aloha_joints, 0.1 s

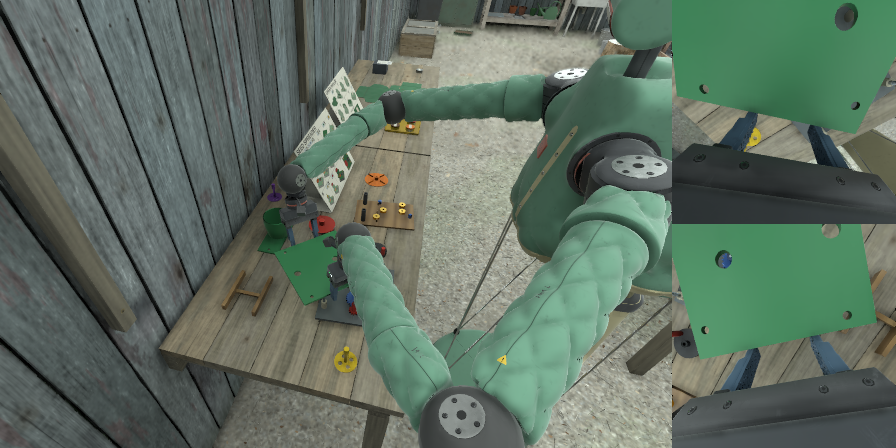R joints 74 20 -90 84 94 -76 -71, 773 98 142, -23 24 -94, 73 68 0, 70. L joints 76 62 -99 125 69 -72 20, 597 263 143, 6 -6 -100, -73 -68 0, 70. Torso joints 811. Base. Camera 484 890 944, 17 -73 -66, -97 -24 2
[1.318, 1.077, -1.723, 2.189, 1.207, -1.263, 0.349, 0.64, 1.289, 0.344, -1.570, 1.469, 1.633, -1.326, -1.236, 0.64, 0.811, 0.000, 0.000, 0.000]

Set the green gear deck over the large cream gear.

[1.300, 1.057, -1.725, 2.257, 1.152, -1.284, 0.591, 0.64, 1.291, 0.317, -1.575, 1.455, 1.653, -1.363, -1.379, 0.63, 0.811, 0.000, 0.000, 0.000]
